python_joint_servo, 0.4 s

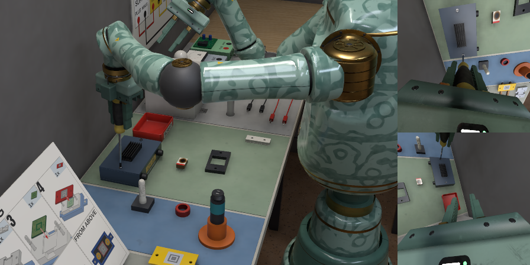R joints 44 -7 -4 113 144 148 49, 535 -90 280, 49 48 -72, 84 -6 54, 28. L joints 92 25 -90 72 120 -106 -31, 570 161 175, 1 1 -100, -93 37 0, 32. Torso joints 360. Base. Camera 55 1294 900, 23 -82 -52, -96 -27 1
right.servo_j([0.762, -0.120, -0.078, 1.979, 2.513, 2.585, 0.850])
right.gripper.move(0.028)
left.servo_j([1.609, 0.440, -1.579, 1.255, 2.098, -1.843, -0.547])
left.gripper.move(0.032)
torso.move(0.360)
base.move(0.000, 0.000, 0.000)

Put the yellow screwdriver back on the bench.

right.servo_j([0.760, -0.121, -0.077, 1.978, 2.514, 2.584, 0.850])
left.servo_j([1.627, 0.450, -1.572, 1.267, 2.123, -1.850, -0.516])
left.gripper.move(0.000)
